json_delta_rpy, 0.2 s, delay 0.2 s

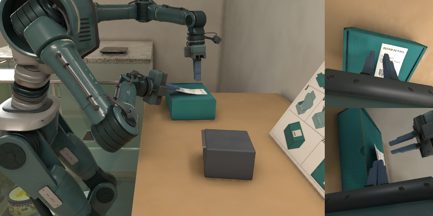R 422 55 910, 81 54 -22, 23 5 97, 0. L 514 114 940, 7 -7 -100, -2 -100 7, 20. Base. Camera 260 -1001 1204, 10 94 -32, 99 -11 1

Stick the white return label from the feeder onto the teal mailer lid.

{"left": {"position": {"x": 0.5, "y": -11.4, "z": -16.7}, "rotation": {"roll": 1.0, "pitch": 0.4, "yaw": -0.2}}}
